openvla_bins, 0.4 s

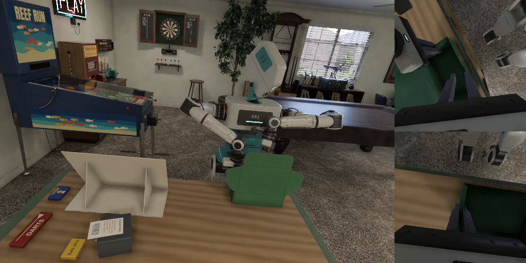R 177 293 1132, -9 92 38, 100 8 3, 9. L 325 197 1165, -25 95 18, 31 -9 95, 28. Base. Camera 1548, 9 -92 -38

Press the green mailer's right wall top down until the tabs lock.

128 128 128 128 128 128 0 98 125 134 129 38 130 55 128 128 128
